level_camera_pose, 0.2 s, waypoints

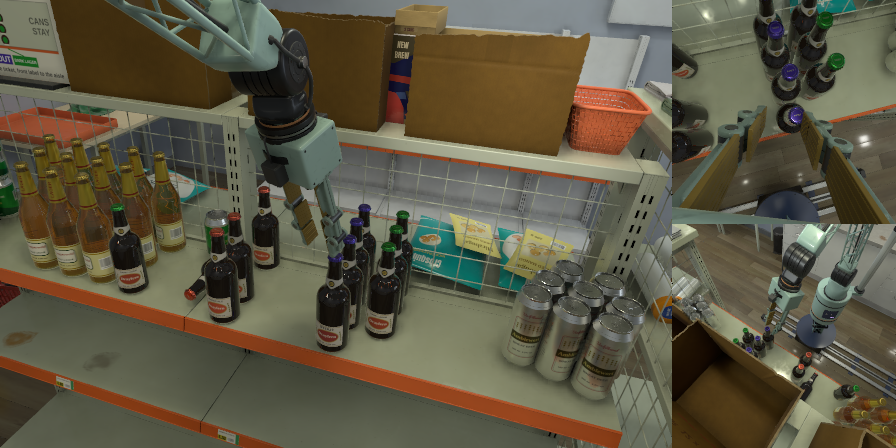R -11 439 737, 22 94 26, 77 -1 -63, 52. Base. Camera 1668, 2 49 87, 100 -4 0
R497610434522594526577499437052 B500500500

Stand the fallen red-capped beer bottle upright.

R486610435521594527580500439052
